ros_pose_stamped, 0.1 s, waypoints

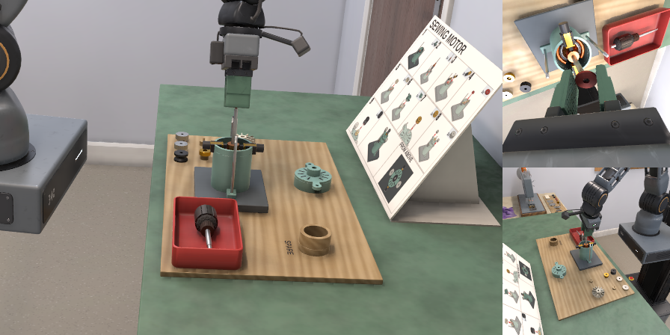R 447 98 976, 4 -32 -95, 12 -94 33, 27. Base. Camera 505 -1205 1409, -2 92 -39, 99 5 8
pose: {position: {x: 0.4471, y: 0.0985, z: 0.9763}, orientation: {x: 0.984, y: 0.063, z: 0.009, w: 0.165}}
gripper: {position: 0.0271}
base: {forward: 0.0000, left: 0.0000, turn_left: 0.000}

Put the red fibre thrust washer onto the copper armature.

pose: {position: {x: 0.4465, y: 0.1009, z: 0.9599}, orientation: {x: 0.984, y: 0.062, z: 0.008, w: 0.165}}
gripper: {position: 0.0218}
base: {forward: 0.0003, left: 0.0000, turn_left: 0.000}
